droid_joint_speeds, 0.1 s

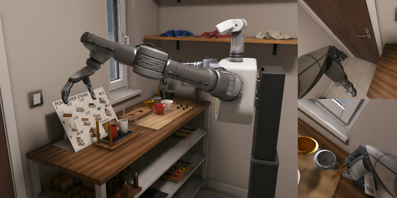R joints 43 77 -44 53 91 -48 -6, 647 -779 996, 0 0 -100, 98 -21 0, 13, tips 16 36 135, 26 65 136, 7 66 135, -11 43 71. L joints 97 78 -81 86 -107 87 -107, 676 408 1230, 0 0 -100, -71 -71 0, 104, tips 9 10 133, 25 -112 135, 7 -113 135, -11 -113 131. Torso joints 782. Base. Camera -7 1433 1564, 32 -91 -27, -94 -33 -1

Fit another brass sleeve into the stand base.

[0.00, 0.00, 0.00, 0.00, 0.00, 0.00, 0.00, 0.96, 0.002, 0.014, 0.000, 0.000, -0.018, 0.000, 0.000, -0.011, 0.000, 0.000, 0.000, 0.000, 0.00, 0.00, 0.00, 0.00, 0.00, 0.00, 0.00, 0.00, 0.000, 0.000, 0.000, 0.000, 0.000, 0.000, 0.000, 0.000, 0.000, 0.000, 0.000, 0.000, 0.000, 0.000, 0.000, 0.00]
